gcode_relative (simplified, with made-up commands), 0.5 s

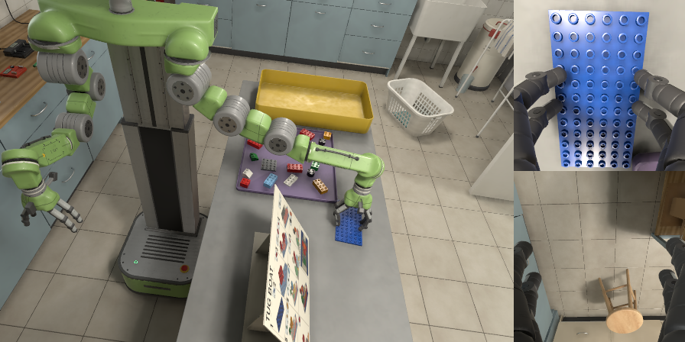R 427 -166 107, 0 0 -100, 0 100 0, 126, tips 18 -74 147, 18 74 147, -18 74 147, -18 -74 147. L 212 801 22, 18 -1 -98, -10 -99 0, 65, tips 18 41 146, 18 -40 147, -18 -48 146, -18 44 146. Base. Camera 1015 457 1044, -70 -1 -71, -10 99 8

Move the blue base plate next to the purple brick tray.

T2 G91 G1 X2.3 Y0.3 Z12.7 A0.0 B0.0 C0.0 S68.1
T2 M100 (middle) 0.0 5.0 -0.6
T2 M100 (ring) 0.0 -2.2 0.8
